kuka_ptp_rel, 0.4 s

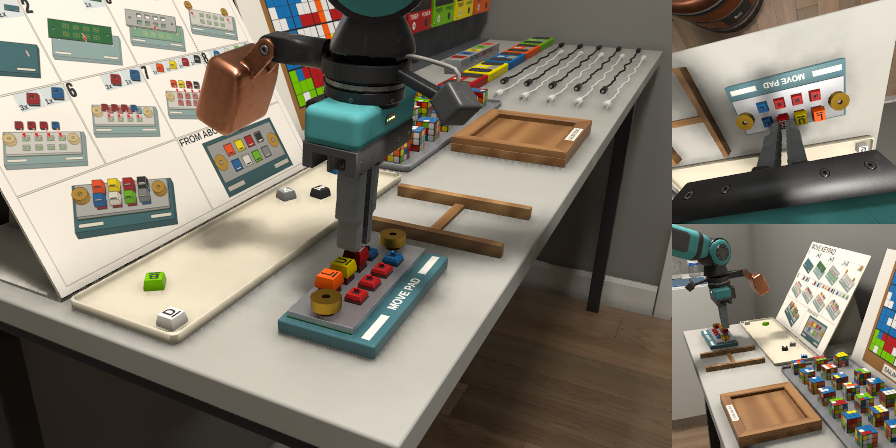R joints -53 3 107 -2 66 28, 439 497 55, 6 2 -100, -44 90 0, 9. Camera 20 819 293, 74 -54 -40, -59 -81 -1

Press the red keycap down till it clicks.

PTP_REL {A1 -0.02, A2 0.58, A3 1.49, A4 -0.01, A5 -1.71, A6 0.05}
GRIP(9.3)
